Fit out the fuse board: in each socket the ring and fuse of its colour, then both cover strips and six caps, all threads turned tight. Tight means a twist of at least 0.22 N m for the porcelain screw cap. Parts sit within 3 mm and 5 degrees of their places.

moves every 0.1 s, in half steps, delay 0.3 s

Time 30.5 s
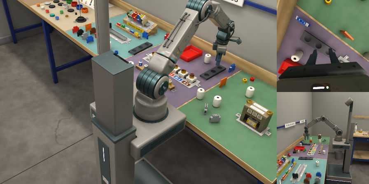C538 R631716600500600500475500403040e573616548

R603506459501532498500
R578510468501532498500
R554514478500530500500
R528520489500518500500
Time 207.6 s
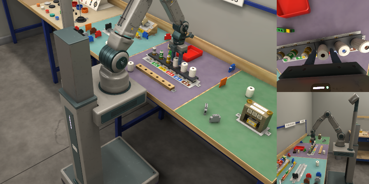C538 R562721611501600500581499442047e518595575

R500500500500380500500
R499500502500380500500
R500498500500380500500
R500498500501380498500
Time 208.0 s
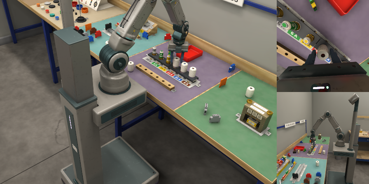C538 R562721611500600500599500516047e524595569

R500500500501380498500
R498500499501380498500
R500500500501380498500
R500500500498380499500e524512474
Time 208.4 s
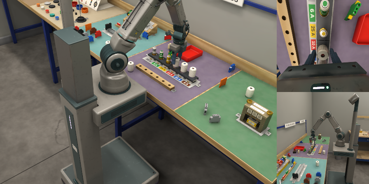C538 R562721611500600500539500592047e529597562

R500500500498380499500
R500500500500380500500
R501500498501388498500
R500500500501430498500
